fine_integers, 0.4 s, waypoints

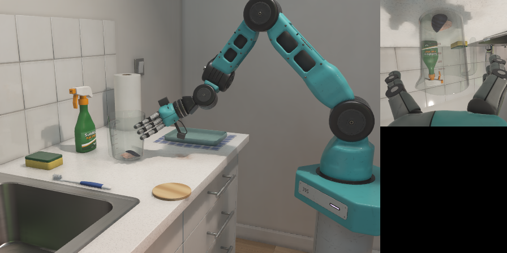R 535 -357 104, 82 -37 -43, 41 91 1, 106, tips 0 -84 108, 19 79 113, 0 80 112, -19 80 113. Camera 848 792 395, -38 -90 -24, -92 39 0
53461,-35716,10385,4286,19834,-2602,10590,0,-8383,10796,1935,7936,11255,0,7982,11215,-1934,7987,11309

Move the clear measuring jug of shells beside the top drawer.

56506,-36884,8140,4294,19823,-2616,10590,0,-7850,11222,1935,7419,11527,0,7632,11477,-1935,7687,11409
